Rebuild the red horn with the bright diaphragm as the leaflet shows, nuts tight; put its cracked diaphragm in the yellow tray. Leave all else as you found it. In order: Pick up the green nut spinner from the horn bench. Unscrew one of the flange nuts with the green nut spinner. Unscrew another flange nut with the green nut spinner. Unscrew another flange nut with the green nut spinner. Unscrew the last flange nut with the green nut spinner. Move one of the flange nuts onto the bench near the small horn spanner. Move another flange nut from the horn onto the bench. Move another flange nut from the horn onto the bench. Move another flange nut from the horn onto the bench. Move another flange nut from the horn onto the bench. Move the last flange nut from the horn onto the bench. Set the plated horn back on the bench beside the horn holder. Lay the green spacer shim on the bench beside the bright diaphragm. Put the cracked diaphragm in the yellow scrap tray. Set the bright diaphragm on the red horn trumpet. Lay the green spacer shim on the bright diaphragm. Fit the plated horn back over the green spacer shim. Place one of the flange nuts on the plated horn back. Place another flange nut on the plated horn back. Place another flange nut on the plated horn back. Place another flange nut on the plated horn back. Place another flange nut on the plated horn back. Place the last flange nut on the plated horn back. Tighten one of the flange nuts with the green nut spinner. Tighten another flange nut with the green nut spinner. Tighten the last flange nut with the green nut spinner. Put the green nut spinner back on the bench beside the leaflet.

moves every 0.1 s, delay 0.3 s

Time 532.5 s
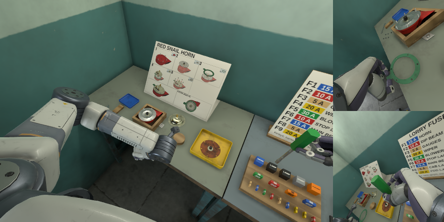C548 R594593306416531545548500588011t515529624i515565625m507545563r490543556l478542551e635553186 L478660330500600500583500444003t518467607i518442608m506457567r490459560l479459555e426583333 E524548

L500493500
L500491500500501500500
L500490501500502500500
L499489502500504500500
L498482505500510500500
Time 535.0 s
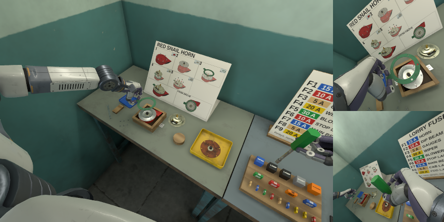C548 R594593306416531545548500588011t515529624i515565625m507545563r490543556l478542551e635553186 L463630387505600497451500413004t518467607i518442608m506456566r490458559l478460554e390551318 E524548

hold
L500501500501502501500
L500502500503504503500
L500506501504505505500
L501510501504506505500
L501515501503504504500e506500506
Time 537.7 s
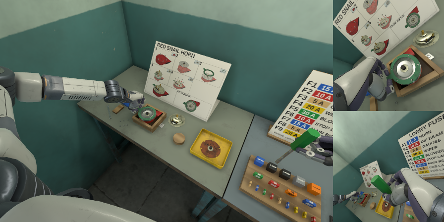C548 R594593306416531545548500588011t515529624i515565625m507545563r490543556l478542551e635553186 L463646388499600503445502417004t518467607i518441608m506456566r490458559l478460554e395556322 E524548

L500503500
hold
hold
hold
Lt499499499i500503499
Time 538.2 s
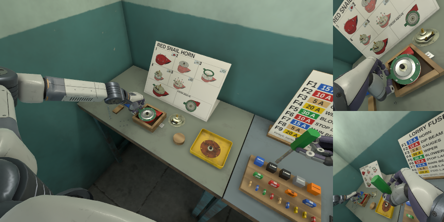C548 R594593306416531545548500588011t515529624i515565625m507545563r490543556l478542551e635553186 L463648388499600503445502417004t518467607i518441608m506456566r490458559l478460554e395556322 E524548

Lt500499500i500501500
Lt500502500i500498500
Lt500505500i500495500
Lt500507500i499491500m500500502r500501502l500500501
Lt500505500i499494499m500501505r500502503l500500503
Lt499501500m500501505r500501505
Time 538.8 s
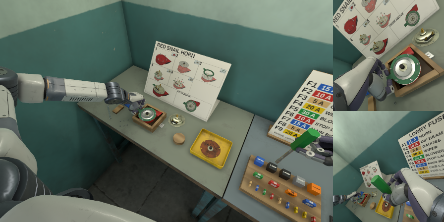C548 R594593306416531545548500588011t515529624i515565625m507545563r490543556l478542551e635553186 L463648388499600503445502417005t518468607i518441608m506456566r490458559l478460554e395557322 E524548

Lt500499500m500500505r500500504l500500503
Lm500500503r500500502
Lr500500502
Lm500500501l500501501
Ll501501502
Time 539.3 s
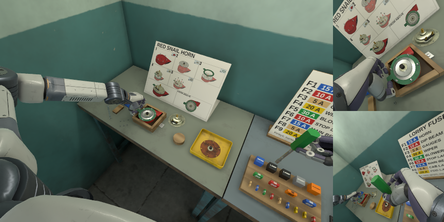C548 R594593306416531545548500588011t515529624i515565625m507545563r490543556l478542551e635553186 L463648388499600503445502417013t517473607i517433607m506456573r490460564l478460557e395557322 E524548

hold
L500498500
L500493500
L500487500
L499480500
L499474500
L500473500
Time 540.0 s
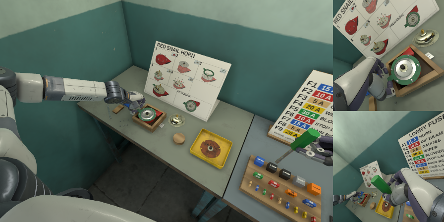C548 R594593306416531545548500588011t515529624i515565625m507545563r490543556l478542551e635553186 L463646388499600503445502417013t518473607i517433607m506456574r490460566l479461560e395556322 E524548

L500478500
L501487500
L500494500
hold
hold
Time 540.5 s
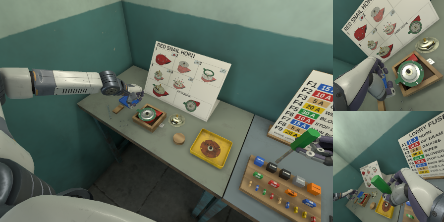C547 R594593306416531545548500588011t515529624i515565625m507545563r490543556l478542551e635553186 L463634388499600503445502417013t518473607i517433607m506456574r490460566l479461560e392552319 E524548

hold
Lt500501501i500499503m500500501
Lt500506508i499491511m499499512
Lt500520517i500477517m498487534
Lt499531516i504467513m499456547
Lt500530507i504475505m501443536
Lt498520499i506489500m502454516
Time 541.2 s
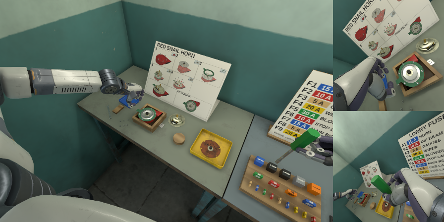C548 R594593306416531545548500588011t515529624i515565625m507545563r490543556l478542551e635553186 L463634388499600503445502417020t518477612i516427616m506457582r490460566l479461560e391552319 E524548

Li504496499m502475502
Lt498504499i503496499
Lm500496499
hold
hold
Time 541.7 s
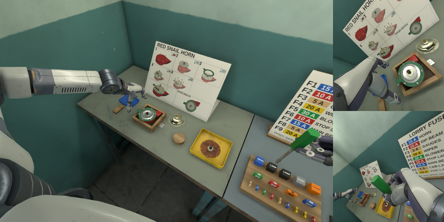C548 R594593306416531545548500588011t515529624i515565625m507545563r490543556l478542551e635553186 L463634388499600503445502417096t516511623i523396625m507396626r490460566l479461560e391552319 E524548

L502496500500499500500t500490501i500508501m500508500
L506492499500497500500i500512501m500512500
L517489497500494500500t500492501i500508500m500512500e506494507
L528488496500490500500t500495500i500504499m500505500
L542491494499488500500t500495500i500501500
L551496492499486499500t500491501i500503501m500502500r500500498l500500498
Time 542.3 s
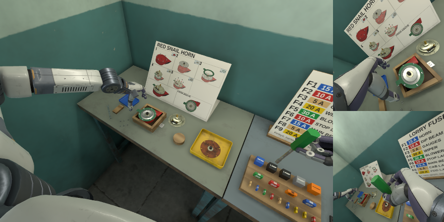C548 R594593306416531545548500588011t515529624i515565625m507545563r490543556l478542551e635553186 L465632388499600503447502415084t515503624i524405626m506403625r490460566l479461560e391552319 E524548

L557499491499486499500t500499500i500501500m500501500r499500500l500501500
L556500491500485500500e548506529
L555502491500485500500r500500501l500500501e552505527
L553504491500486499500t500502500e553506523
L543513493499486499500
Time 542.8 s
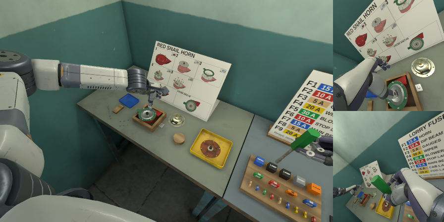C548 R594593306416531545548500588011t515529624i515565625m507545563r490543556l478542551e635553186 L488629384499600501468501405074t515496625i524408626m506407625r490460565l479461559e405552330 E524548

L534522494499486500500
Rt503511497i502487496 L522528496499488500500
L514528498500491499500
L506522499500494499500
L503513499500497500500
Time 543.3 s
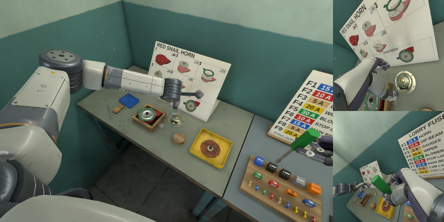C548 R594593306416531545548500588011t515529624i515565625m507545563r490543556l478542551e634553186 L511635380499600500493500400077t515499624i524408625m506407625r490460566l479461559e430557341 E524548

L501505500
hold
Rt500512497
hold
hold
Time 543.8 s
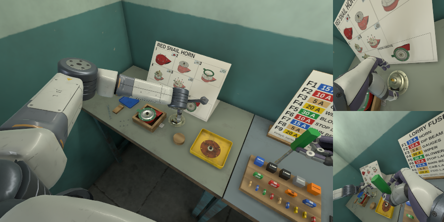C548 R594593306416531545548500588011t517528624i515564625m507545563r490543556l478542551e635553186 L514643380500600500500500400077t515499624i524408625m506407625r490460566l479461560e438564341 E524548

hold
L499504500
L499509499e502502500
L499516499e504505500
L499520500e504508499
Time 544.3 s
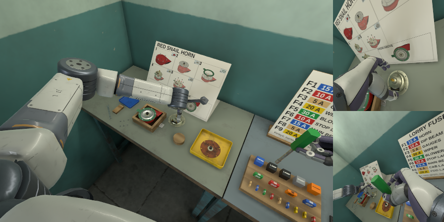C548 R594593306416531545548500588011t516528624i515564625m507545563r490543556l478542551e635553186 L514643380500600500500500400077t515499624i524408625m506407625r490460566l479461560e437564341 E524548

L499521500
L499517500
L500512499
L500506500
hold
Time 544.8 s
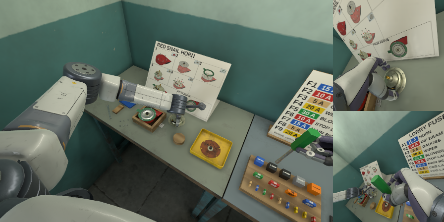C548 R594593306416531545548500588011t516528624i515564625m507545563r490543556l478542551e635553186 L513652380500600500500500400077t515499624i524408625m506407625r490460566l479461560e439567341 E524548

hold
L500500500
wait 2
Lt500495500i500506500m500505500
hold
Li500506500m500500501
Lt500501500i500506500m500498500
Lt500497500i500502500m500502500
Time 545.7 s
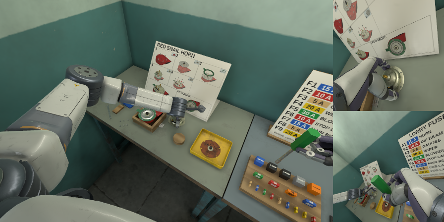C548 R594593306416531545548500588011t516528624i515564625m507545563r490543556l478542551e635553186 L513654380500600500500500400075t515498624i524409625m506407625r490460566l479461560e440569340 E524548

Lt500492500i500503500m500505499r500500498l500500499
Lt500486500i500505500m500508499r500500497l501500497
Li500506500
Lt501486500i499507500m500509499r500500497l501499497
Lr500500497
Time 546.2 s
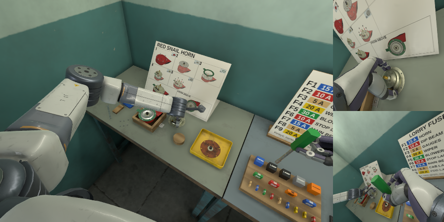C548 R594593306416531545548500588011t516528624i515564625m507545563r490543556l478542551e635553186 L514654380500600500500500400068t515495624i524415625m506410625r490460565l479461559e440569340 E524548

Lr500500497l500500498
Lr500500497l500500498
hold
Lr500499497l500499498
L500499500
L500497500
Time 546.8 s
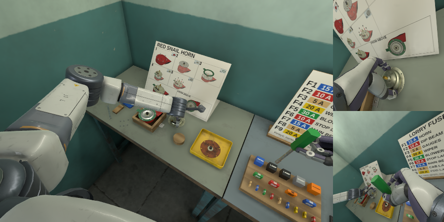C547 R594593306416531545548500588011t516528624i515564625m507545563r490543556l478542551e635553186 L513654380500600500500500400066t515494625i524416625m506410625r490460559l479460554e440569341 E524548

L500495500r499499499l500499498
L500493500t501487499i500509500r499499499
L500491500
L500490500
L500490500r500498499
L499490500
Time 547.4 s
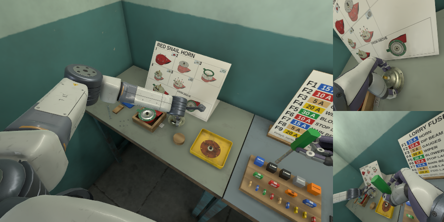C548 R594593306416531545548500588011t516528624i515564625m507545563r490543556l478542551e635553186 L513653379500600500500500400063t515493625i524415625m506414625r490458557l478459551e439568340 E524548

L496484500
L492476500e488484501
L488468500e483481500
L486464500e481479499
Rt500512497 L483463500500499500500e478481497
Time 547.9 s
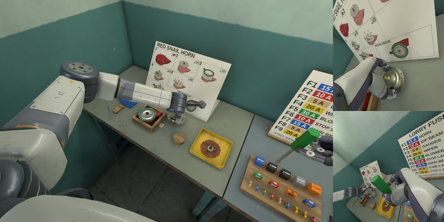C548 R594593306416531545548500588011t516528624i515564625m507545563r490543556l478542551e634553186 L513647379500600500500500400063t515493624i524416626m507414625r490457556l478458551e437566341 E524548

L481466500e477480496
L475472501
L468481501
L458490501
L453496501
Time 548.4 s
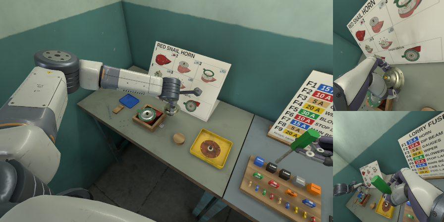C548 R594593306416531545548500588011t515528624i515564625m507545563r490543556l478542551e635553186 L505630380500600500501500400063t515493624i524416626m507414625r490457556l478458551e427556340 E524548

L453499501
L458501501e467496481
L470502500
L483501500
L493501500
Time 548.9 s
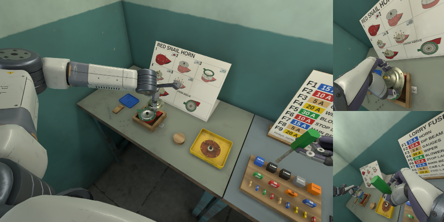C548 R594593306416531545548500588011t514528624i515564625m507545563r490543556l478542551e635553186 L485625380500600500501500400063t515493624i524416626m507414625r490457556l478458551e408553332 E524548

hold
hold
hold
L501504500500499500500
L501509500500498501500
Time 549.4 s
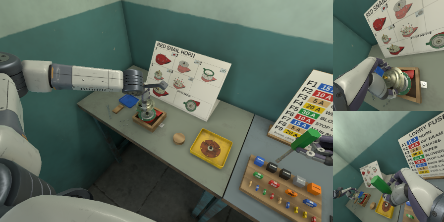C548 R594592306416531545548500588011t514528624i515564625m507545563r490543556l478542551e634553186 L476625380500600500501500400063t515493624i524416626m507414625r490457556l478458551e401551327 E524548

L501515500501498501500
L501520500501498501500
L501522500
L500520500500499500500
L499515500
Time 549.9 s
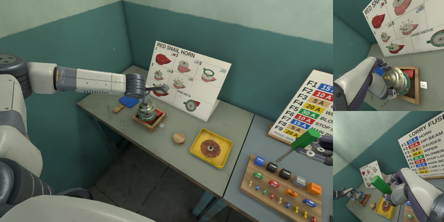C548 R594592306416531545548500588011t514528624i515564625m507545563r490543556l478542551e634553186 L476630380499600501503501400063t515493624i524416626m507414625r490457556l478458551e402553328 E524548

L500511500
L501507500
hold
L500501500
Rt503512497
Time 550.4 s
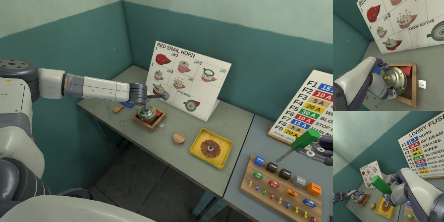C548 R594592306416531545548500588011t514528624i515564625m507545563r490543556l478542551e635553186 L476639380499600501505501400063t515493624i524416626m507414625r490457556l478458551e405557330 E524548

hold
hold
L500499499
Lt502486499i498509499m500504500
L500500499
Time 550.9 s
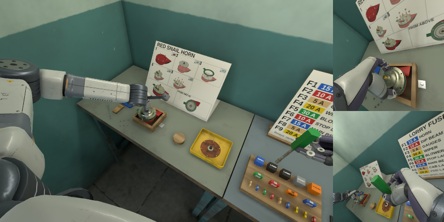C548 R594592306416531545548500588011t516528624i515564625m507545563r490543556l478542551e635553186 L476639381499600501505501400063t515493624i524416626m507414625r490457556l478458551e405558330 E524548

L500502500
L500503500
L500504500
L500504500e501498501
L500504500
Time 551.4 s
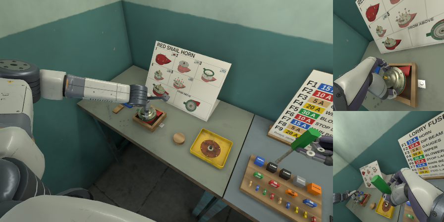C548 R594592306416531545548500588011t516528624i515564625m507545563r490543556l478542551e635553186 L476640380499600501505501400063t516493624i523416625m507414625r490457556l478458551e405558330 E524548

L500502500
Rt501512497 L500502499t500487500i500509500
hold
L500500500
hold
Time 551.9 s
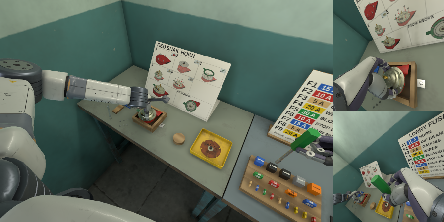C548 R594593306416531545548500588011t516528624i515564625m507545563r490543556l478542551e635553186 L476642380499600501505501400063t516493624i523415625m507414625r490457556l478458551e406558330 E524548

hold
Lt500490500i499506500m500503500
Lt500497500i500502500m500501500
Lt500501500i500499500m500499500
Lt500503500i500497500m500497500
Lt500505500i500495500m500495500
Lt500506500i500493500m500495500r500502503l500501504
Lt500503500i500495500r500504505l500501503
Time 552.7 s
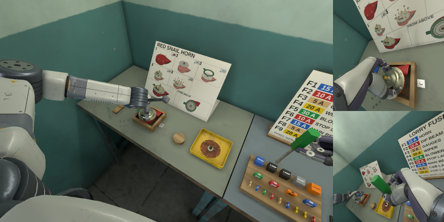C548 R594593306416531545548500588011t516528624i515564625m507545563r490543556l478542551e635553186 L476642380499600501505501400065t516494625i524415626m507413625r490457556l478458551e406558330 E524548

Lr500501505l501502506
Lr500500503l500500503
Lr500500502l500500503
Rt500512497 Lr500500502l500500502
L499499500r500500502
